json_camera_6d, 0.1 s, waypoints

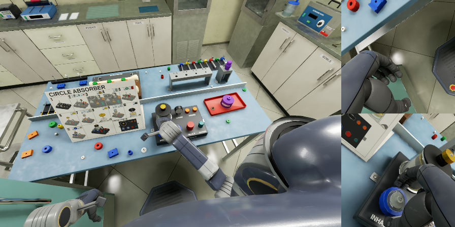R -48 100 734, 0 56 83, -29 -79 53, 58, tips 15 10 124, 24 83 125, 6 83 126, -10 40 64, -22 39 57. L -279 382 520, 15 86 49, 28 44 -85, 40, tips 15 -19 124, 21 -74 125, 4 -74 126, -12 -75 122, -27 -77 109. Base. Head -18 56. Camera 738, 0 -55 -83
{"right": {"position": [-0.048, 0.100, 0.734], "rotation": [-0.958, 0.239, -0.160, -0.287, -0.795, 0.535], "gripper": 0.058, "thumb": [0.015, 0.010, 0.124], "index": [0.024, 0.083, 0.125], "middle": [0.006, 0.083, 0.126], "ring": [-0.010, 0.040, 0.064], "little": [-0.022, 0.039, 0.057]}, "left": {"position": [-0.279, 0.382, 0.520], "rotation": [0.949, -0.263, 0.176, 0.280, 0.439, -0.854], "gripper": 0.040, "thumb": [0.015, -0.019, 0.124], "index": [0.021, -0.074, 0.125], "middle": [0.004, -0.074, 0.126], "ring": [-0.012, -0.075, 0.122], "little": [-0.027, -0.077, 0.109]}, "base": [0.000, 0.000, 0.000], "head": [-0.319, 0.983]}

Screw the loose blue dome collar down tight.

{"right": {"position": [-0.048, 0.099, 0.735], "rotation": [-0.875, 0.404, -0.267, -0.485, -0.726, 0.487], "gripper": 0.058, "thumb": [0.015, 0.010, 0.124], "index": [0.024, 0.083, 0.125], "middle": [0.006, 0.084, 0.126], "ring": [-0.010, 0.040, 0.065], "little": [-0.022, 0.039, 0.058]}, "left": {"position": [-0.280, 0.382, 0.520], "rotation": [0.949, -0.263, 0.176, 0.279, 0.438, -0.854], "gripper": 0.040, "thumb": [0.015, -0.019, 0.125], "index": [0.021, -0.074, 0.126], "middle": [0.004, -0.074, 0.126], "ring": [-0.012, -0.075, 0.122], "little": [-0.027, -0.077, 0.109]}, "base": [0.000, 0.000, 0.000], "head": [-0.318, 0.976]}
